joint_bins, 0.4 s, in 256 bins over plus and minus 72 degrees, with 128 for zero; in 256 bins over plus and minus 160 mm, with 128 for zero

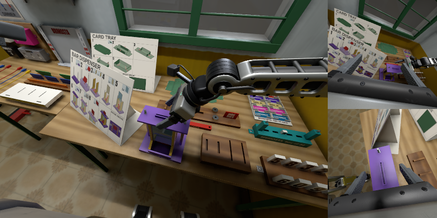R joints 92 33 -100 117 -97 45 6, 381 38 201, 11 59 -80, 98 -17 0, 92. L joints 17 60 51 137 -79 100 30, 319 315 446, 77 -41 -50, -33 -91 24, 110. Torso joints 435. Base. Camera 117 10 525, 65 8 -75, 12 -99 0

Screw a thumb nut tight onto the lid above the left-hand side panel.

134 133 135 118 155 146 85 122 128 128 128 128 128 128 128 255 128 128 128 128
